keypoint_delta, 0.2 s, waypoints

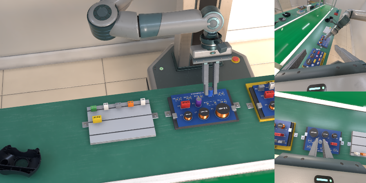R 228 1213 997, 5 93 -36, -99 0 -14, 19. L 576 994 1061, -76 58 -31, -54 -29 79, 128. Base. Camera 1306, -1 77 63, 100 2 0

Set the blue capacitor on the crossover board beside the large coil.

R548509509482500498518500503 L500500500501500500501500500 B500500500
